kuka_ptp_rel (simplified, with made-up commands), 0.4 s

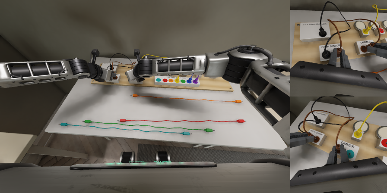R joints 78 15 -100 90 37 -52 67, 539 63 73, 61 35 -72, 50 -87 0, 12. L joints 81 53 -105 104 43 -35 52, 548 183 71, 63 -30 -71, -42 -91 0, 12. Torso joints 382. Base. Head -1 55. Camera 112 -1 464, 57 -1 -82, -1 -100 0

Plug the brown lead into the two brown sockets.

R: PTP_REL {A1 -1.48, A2 -0.21, A3 -0.46, A4 -1.27, A5 -0.85, A6 0.96, A7 -0.27}
R: GRIP(0.0)
L: PTP_REL {A1 -1.57, A2 -0.57, A3 -0.17, A4 -1.22, A5 -1.12, A6 0.58, A7 0.19}
L: GRIP(0.0)
